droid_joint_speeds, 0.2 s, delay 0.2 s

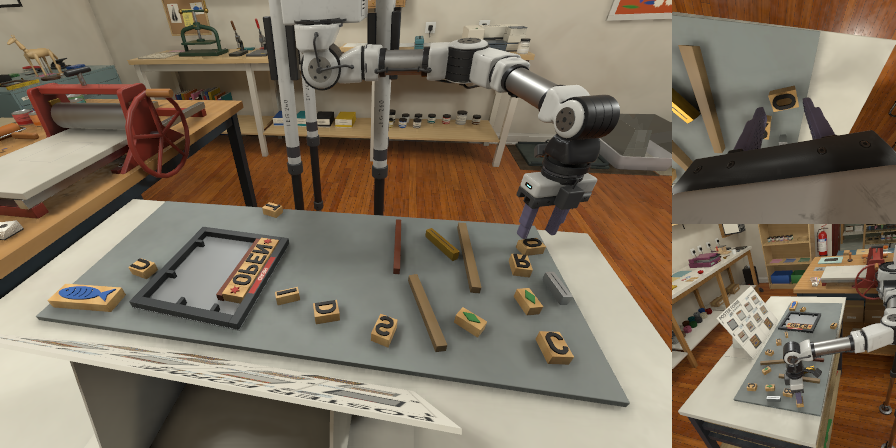R joints -92 92 96 76 86 85 -1, 593 498 67, 0 0 -100, -31 95 -1, 52. Torso joints 650. Base. Camera 1160 203 469, -79 -16 -59, -17 98 -4

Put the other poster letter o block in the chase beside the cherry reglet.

[0.01, -0.03, 0.03, -0.01, 0.02, -0.03, 0.00, 0.53, 0.000, 0.000, 0.000, 0.00]
